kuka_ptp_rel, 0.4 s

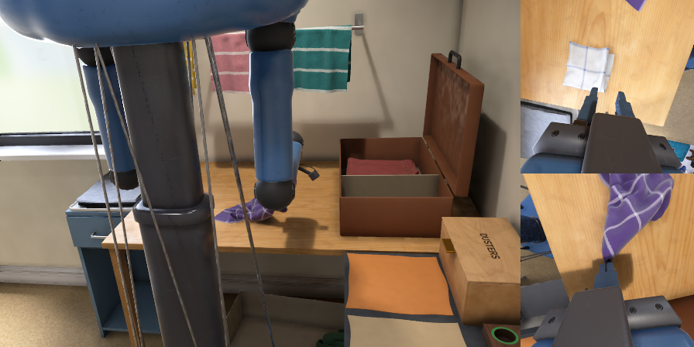R joints 1 -19 118 10 -93 -91, 338 -179 852, 10 18 -98, 99 1 11, 1. L joints 25 1 109 16 -110 -110, 427 312 911, 10 -24 -96, -99 0 -11, 35. Torso joints 749. Base. Camera -981 -388 1516, 90 19 -38, 17 -98 -8

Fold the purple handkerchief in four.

R: PTP_REL {A1 -0.17, A2 0.12, A3 -0.02, A4 -0.01, A5 -0.07, A6 0.18}
R: GRIP(2.0)
